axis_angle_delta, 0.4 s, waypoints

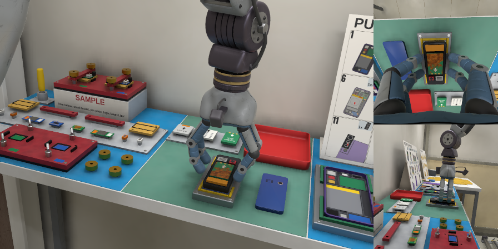R 743 -179 43, 0 0 -100, 0 100 0, 50, tips 18 -33 147, 18 33 146, -18 33 146, -18 -34 146. Camera 141 -288 391, 87 26 -41, 31 -95 6

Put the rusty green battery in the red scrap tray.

position: 0.0 0.0 0.0; rotation: -0.61 0.23 0.76 0.1; gripper: 4.2; thumb: 0.0 0.5 0.0; index: 0.0 -0.5 0.0; middle: 0.0 -0.5 0.0; ring: 0.0 0.5 0.0
